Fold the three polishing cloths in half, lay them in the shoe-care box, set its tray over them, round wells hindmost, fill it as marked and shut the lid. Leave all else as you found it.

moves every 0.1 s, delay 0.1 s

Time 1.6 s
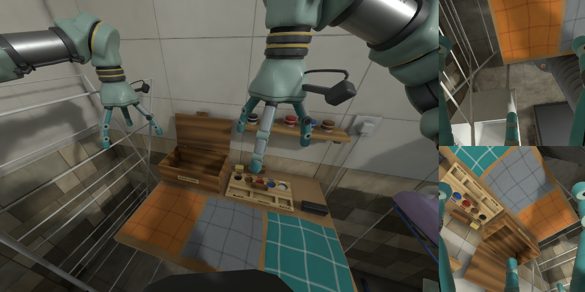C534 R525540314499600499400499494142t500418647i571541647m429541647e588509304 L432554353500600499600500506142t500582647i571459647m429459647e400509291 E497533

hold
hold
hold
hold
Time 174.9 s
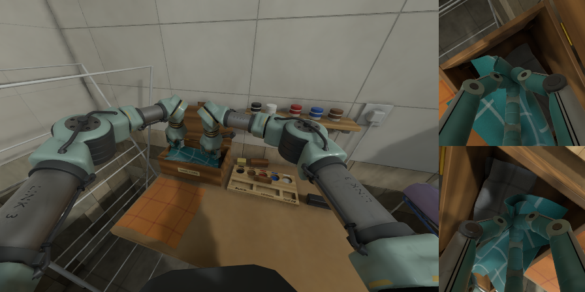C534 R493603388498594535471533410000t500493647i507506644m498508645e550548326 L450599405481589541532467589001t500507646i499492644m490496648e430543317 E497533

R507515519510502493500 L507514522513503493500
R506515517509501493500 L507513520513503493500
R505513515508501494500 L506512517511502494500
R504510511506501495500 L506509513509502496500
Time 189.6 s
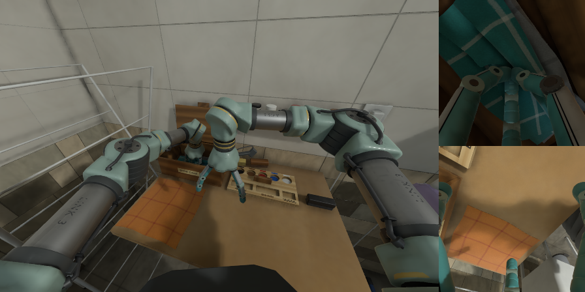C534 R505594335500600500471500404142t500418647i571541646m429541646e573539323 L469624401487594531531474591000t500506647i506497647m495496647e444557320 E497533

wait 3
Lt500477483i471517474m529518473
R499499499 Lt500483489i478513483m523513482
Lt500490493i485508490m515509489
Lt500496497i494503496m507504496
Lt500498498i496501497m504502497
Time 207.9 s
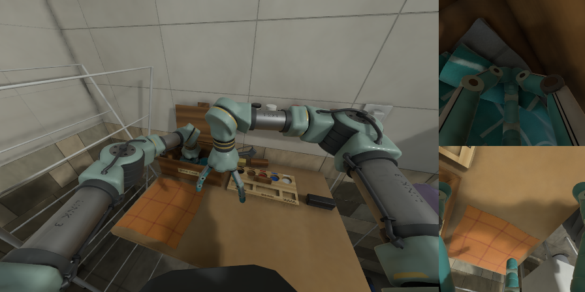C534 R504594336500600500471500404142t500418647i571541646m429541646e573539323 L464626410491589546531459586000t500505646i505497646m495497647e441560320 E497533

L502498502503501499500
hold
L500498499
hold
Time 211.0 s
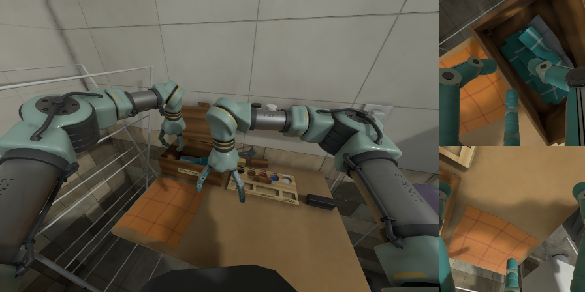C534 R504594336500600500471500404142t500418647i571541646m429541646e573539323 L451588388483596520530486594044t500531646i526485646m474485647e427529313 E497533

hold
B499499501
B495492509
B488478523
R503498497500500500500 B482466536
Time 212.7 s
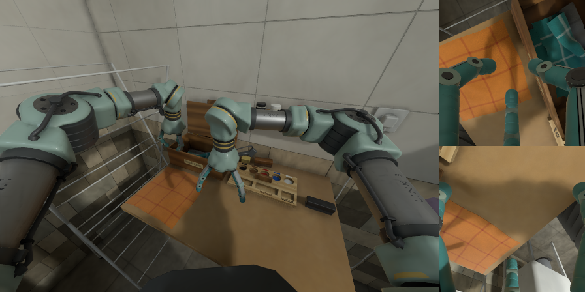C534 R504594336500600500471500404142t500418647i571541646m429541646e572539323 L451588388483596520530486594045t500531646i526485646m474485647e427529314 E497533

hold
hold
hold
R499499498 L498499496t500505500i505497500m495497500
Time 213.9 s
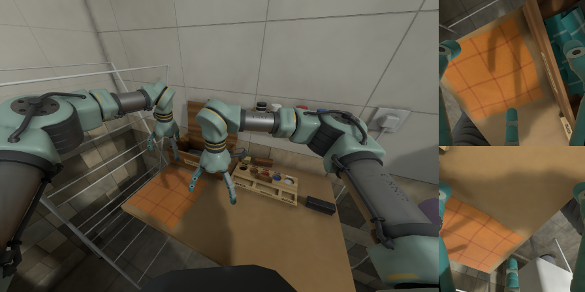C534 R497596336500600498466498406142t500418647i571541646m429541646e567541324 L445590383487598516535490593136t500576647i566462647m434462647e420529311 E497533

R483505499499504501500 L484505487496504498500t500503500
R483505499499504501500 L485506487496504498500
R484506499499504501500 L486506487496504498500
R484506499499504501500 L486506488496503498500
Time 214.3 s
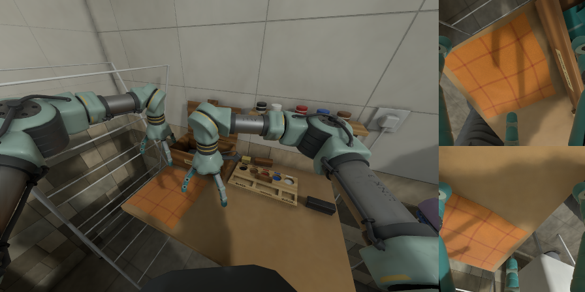C534 R491598336498600497461496408142t500418647i571541646m429541646e560544325 L438593379490599511539494592142t500582647i571459646m429459647e412530308 E497533

R485506499499503500500 L487506488495503498500
R485506499499502500500 L487508488
R485507499499501501500 L488509488496501499500
R485507499 L488509488496500499500
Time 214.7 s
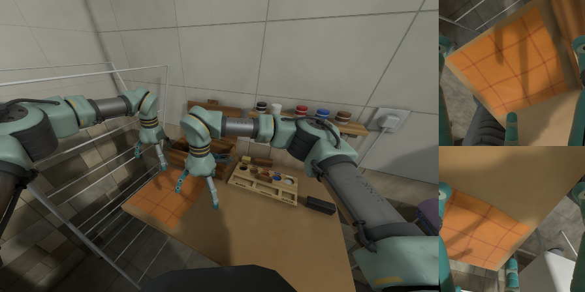C534 R485601336498600495458495409142t500418647i571541646m429541646e554546326 L434596375493600506542497591142t500582647i571459646m429459647e407532306 E497533

R485508499499500501500 L489509487496500499500
R486508500499500501500 L489510487496500500500
R486508500498500501500 L489512487496500500500
R486509499 L489513488496499500500
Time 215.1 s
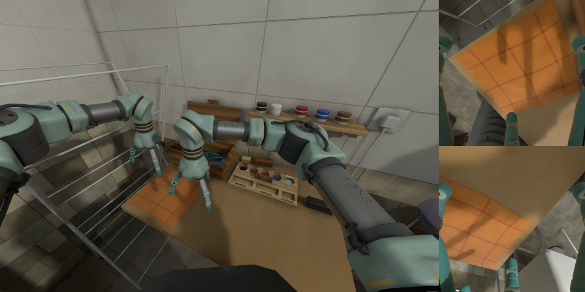C534 R479604336497600494458493410142t500418647i571541646m429541646e550548326 L429600371493600502542501591142t500582647i571459646m429459647e404534305 E497533

R486509499 L490513488496499500500
R487510499499500501500 L490514488496500500500
R487510500 L490514488497500500500
R488511500499500501500 L490515488497500499500
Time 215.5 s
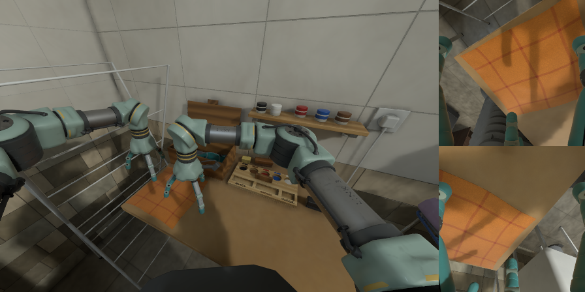C534 R475607336496600492458491410142t500418647i571541646m429541646e546550326 L426604367494600497542505591142t500582647i571459646m429459647e401536304 E497533

R488511500499500501500 L491515489497500499500
R489511500 L492515490496500500500
R490512500499500501500 L493516492496500500500
R492512500 L494515493496500500500
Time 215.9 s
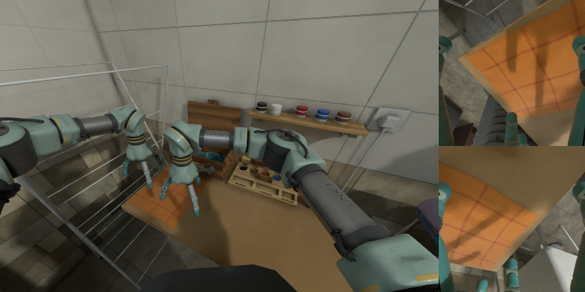C534 R470611336496599490458490410142t500418647i571541646m429541646e542553325 L422610364495600493542508590142t500582647i571459646m429459647e398539303 E497533

R492513500499500501500 L495516493497500500500
R492514499 L496516493498500500500
R493516500 L496517493
R494518500 L497517494
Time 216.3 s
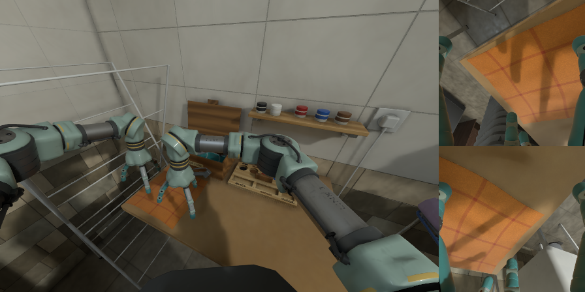C534 R467617337495599489458488410142t500418647i571541646m429541646e537558325 L420617361495599489542512590142t500582647i571459646m429459647e397543303 E497533

R495519500 L498518495
R497517499 L499517497
R500515499 L500515498
R501511499 L500511498
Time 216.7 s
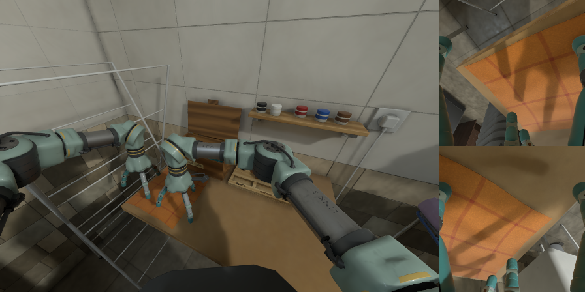C534 R465624337495599489458488410142t500418647i571541646m429541646e536562324 L419624360495599489542512590142t500582647i571459646m429459647e396547303 E497533

R501508499 L501508499
R501504499
hold
hold
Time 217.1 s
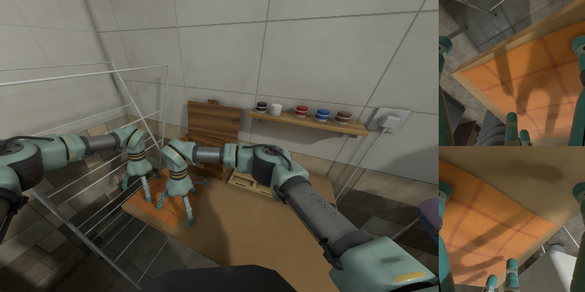C534 R465627337495599489458488410142t500418647i571541646m429541646e536564324 L419627360495599489542512590142t500582647i571459646m429459647e396548304 E497533

hold
hold
hold
R502499499 L502498499
R503499499
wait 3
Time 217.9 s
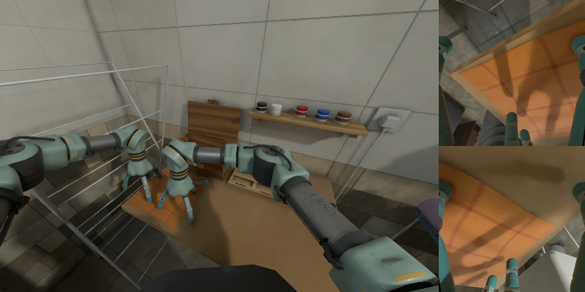C534 R465627337495599489458488410142t500418647i571541646m429541646e536564324 L419627360495599489542512590142t500582647i571459646m429459647e396548304 E497533

hold
R501500498 L501500498
R501501498 L501501498
R501503498 L501502498
R501503498 L500503498
R501503498 L500503498
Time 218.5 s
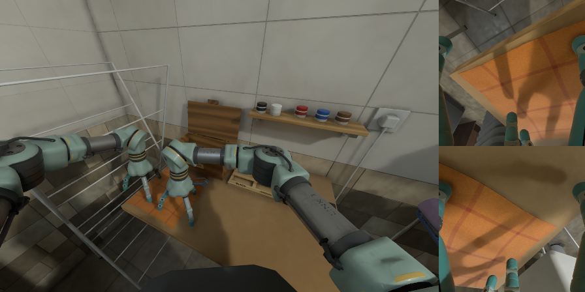C534 R465628337495599489458488410142t500418646i571541646m429541646e536564324 L419627360495599489542512590142t500582647i571459646m429459647e396549304 E497533

R501503499
L501502499t500499500
R501502499
Rt500501501 L500502498t500498500
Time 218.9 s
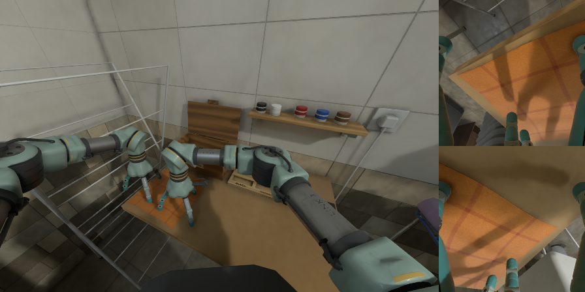C534 R465628337495599491458489410142t500417646i571541646m429541646e536565325 L419628361495599490542511590142t500583646i571459646m429459647e396549304 E497533

R500502498t500502501 L500502497
R500502497 L499502496
R500502496 Lt500498501
R500502496 L499501495t500497502
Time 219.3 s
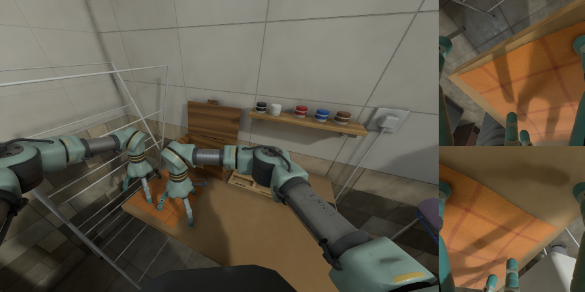C534 R465628337495599491458490410142t500417646i571541646m429541646e535565324 L419628360495599490542511590142t500584645i571459646m429459647e395549303 E497533

R500502495t500503501 L499501495t500496502
R499502495 L499502495
R499501495t500505502 L499502495t500494503
R499501495 L499501495t500493503
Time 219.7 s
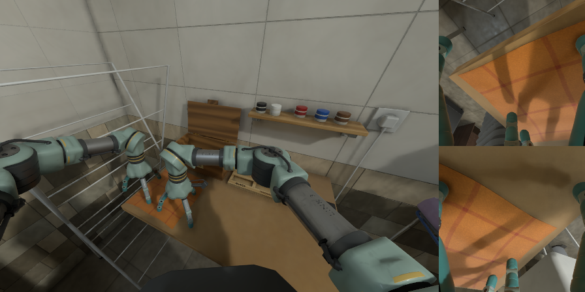C534 R464628336495599491458490410142t500414645i571541646m429541646e535565324 L418628359495599491542510590142t500586645i571459646m429459647e394549302 E497533

R499501495t500508503 L499501494t500492503
R499501494 L499502494t500491503
R499501494t500510503 L499502494t500490503
R499502494t500510504 L498502494
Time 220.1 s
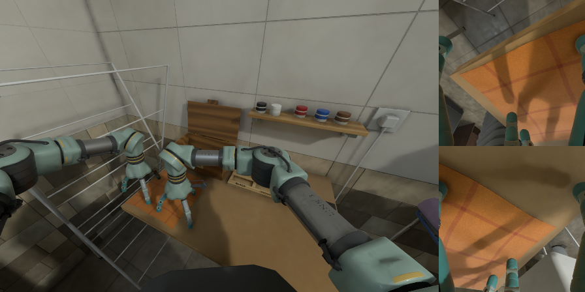C534 R464628335495600491458490410142t500414645i571541646m429541646e535565324 L418628359495599491542510590142t500585646i571459646m429459647e393549302 E497533

R499502494t500510504 Lt500491503
R499502494t500510504 L498502495
R499502493t500511504 L498502494
Rt500512504 Lt500491504
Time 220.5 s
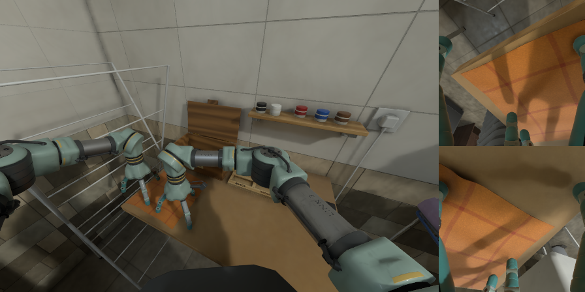C534 R463628335495600492458490410142t500415645i571541646m429541646e535565324 L418628358496599491542510590142t500583646i571459646m429459647e392549301 E497533

R499501493t500513504 L498502494t500490504
R499502493 L498502494
R499502493t500513504 L498503494
R499502493t500512504 L498503494
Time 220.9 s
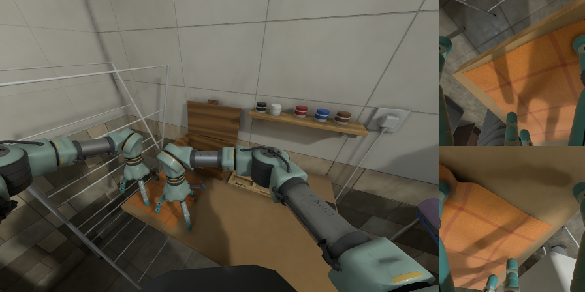C534 R463628334495600492458491410142t500417646i571541646m429541646e534565324 L417628357496600491542510590142t500583646i571459646m429459647e391549300 E497533

R499502493 L498503494t500489503
R499502493t500513504 L498502493
R499502493 L498502493
R499502493 L498503493
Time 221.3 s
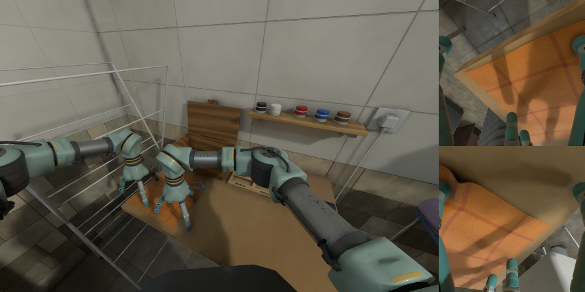C534 R463628333495600492458491410142t500417646i571541646m429541646e534565324 L417628356496600491542510590142t500582647i571459646m429459647e390549300 E497533

R499502493t500513504
R499502494 L499503495
Rt500513504 Lt500490504
hold
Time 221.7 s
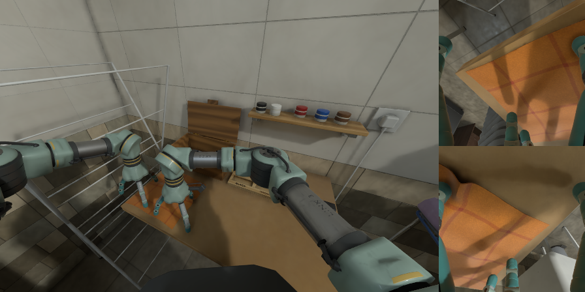C534 R462628332495600492458491410142t500418646i571541646m429541646e534565324 L417628356496600491542510590142t500582647i571459646m429459647e390549299 E497533

Rt500512504
hold
Rt500512504 Lt500490503
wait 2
R500502495t500512504 L499503495
hold
R499502494 L499503494
L498503494t500490503
R499502494 L498503493
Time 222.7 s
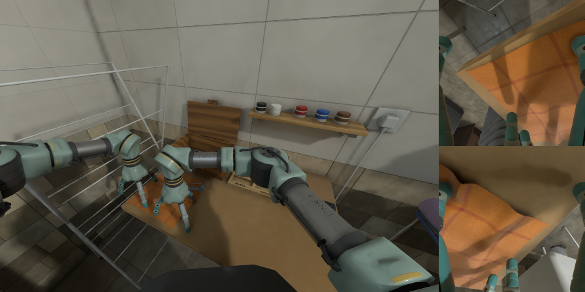C534 R462628332495600492458491410142t500418647i571541646m429541646e534565324 L416628355496600492542509590142t500582647i571459646m429459647e390549299 E497533

R499502494t500511504 L498503493
R499501494 L498503493
R499502493
L498503493t500490503
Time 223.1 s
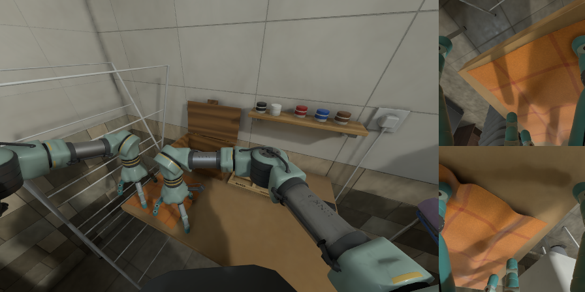C534 R462628332495600492458491410142t500418647i571541646m429541646e534565324 L416628354496600492542509590142t500582647i571459646m429459647e389548298 E497533

R499502494t500511503
L498503493
R499501494t500511503 L498502493
R500502494 L498503493t500490503
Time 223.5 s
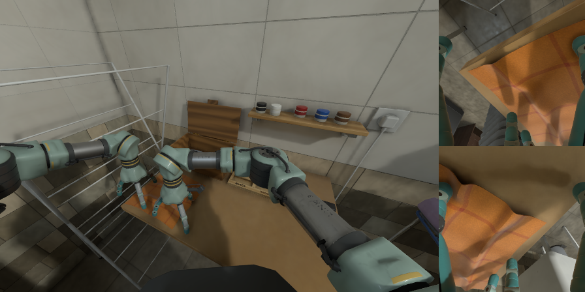C534 R462628331495600492458491410142t500419647i571541646m429541646e533565324 L416628354496600492542509590142t500582646i571459646m429459647e388548298 E497533

R499502493 L498503493
Rt500509502
R500501494 L498502493
R500501494
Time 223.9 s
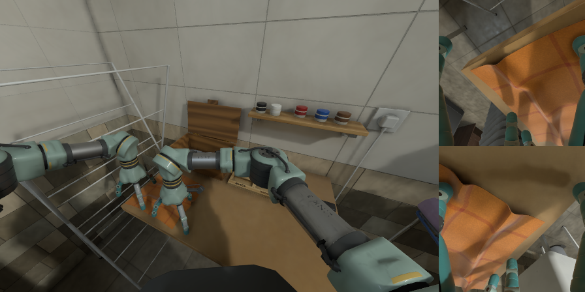C534 R461628330495600492458490410142t500419647i571541646m429541646e533565324 L415628353496600492542509590142t500583646i571459646m429459647e387548297 E497533

R500502494t500508502 L498503493
R500502495
R500502495 L498503493
Rt500507503
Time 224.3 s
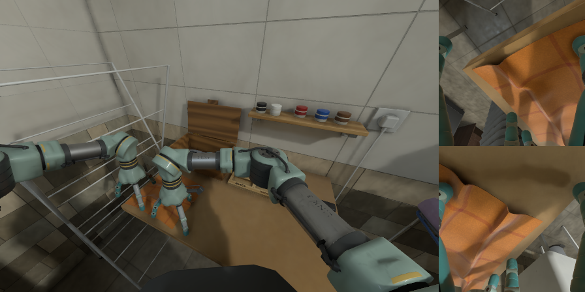C534 R461628330495600491458490410142t500419646i571541646m429541646e533565324 L415628352496600492542509590142t500582646i571459646m429459647e387548297 E497533

R500502495 L498502494
L499502495
R500502496
Rt500508503
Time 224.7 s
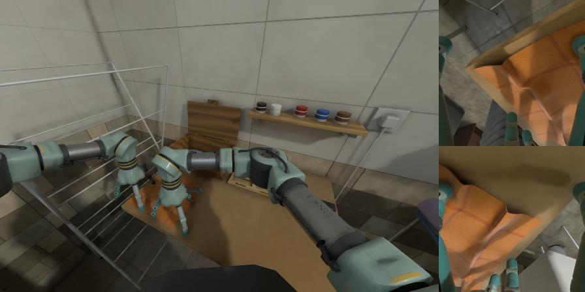C534 R461628329495600491458490410142t500418647i571541646m429541646e533565324 L415628352496600491542510590142t500582646i571459646m429459647e386548296 E497533

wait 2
R501498497 L500499496
R501494498 L500495497t500490504
R500489496 L499490496
R500487495t500504501 L499487494
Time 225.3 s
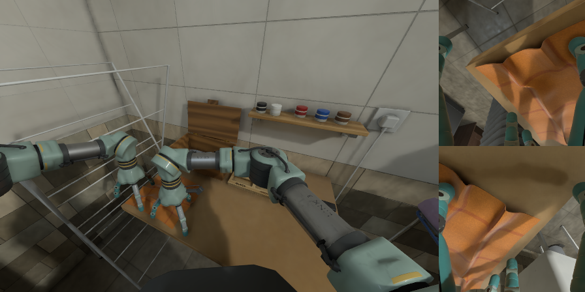C534 R461627329495599490458489410142t500424649i571541646m429541646e534564323 L415627351495599490542511590142t500576649i571459646m429459647e387547296 E497533

R498487491t500499499 L498487490t500498500
R496489488t500494498 L496489487t500506498
R494493485t500494498 L494493484t500509497
R492496483 L493496482
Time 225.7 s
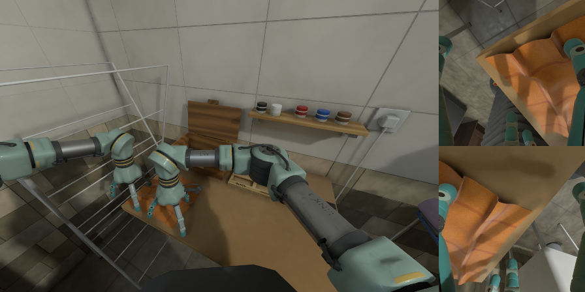C534 R460623326495599489458488410142t500420648i571541646m429541646e533563323 L413624347495599489542512590142t500578648i571459646m429459647e384545294 E497533

R492500483t500498499 L493500481
R493503483 L494502482
R495506486 L496505486
R497507490 L498506490
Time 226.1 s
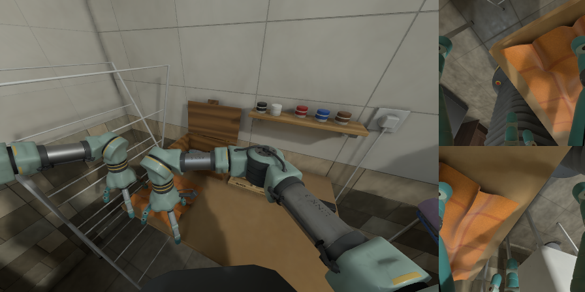C534 R457624320495599489458488410142t500418647i571541646m429541646e530564323 L411625342495599489542512590142t500582647i571459646m429459647e380545289 E497533

R499507495 L499507494
R500506498 L500507497t500499500
R501504499 L500505498
hold
